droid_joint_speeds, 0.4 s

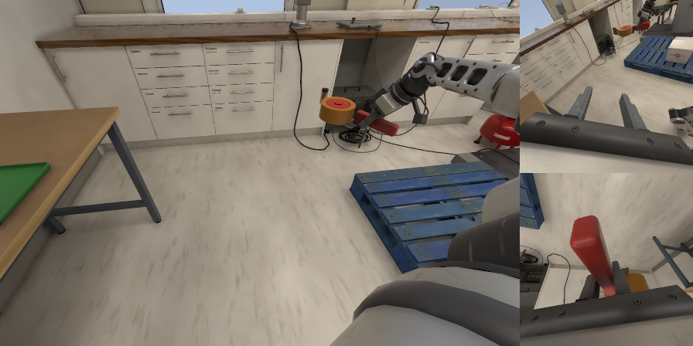R joints 109 83 -122 52 -61 58 138, 440 -677 86, 49 3 -87, -6 100 0, 22. L joints 65 63 -48 110 116 -53 119, 470 137 268, 33 -85 -42, -89 -12 -45, 50. Torso joints 326. Base. Head -34 41. Camera 110 -48 427, 62 -42 -66, -56 -83 0

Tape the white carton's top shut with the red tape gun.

[0.00, 0.00, 0.00, 0.00, 0.00, 0.00, 0.00, 1.00, 0.00, 0.00, 0.00, 0.00, 0.00, 0.00, 0.00, 0.55, 0.000, 0.042, 0.004, 0.599, 0.00, 0.00]
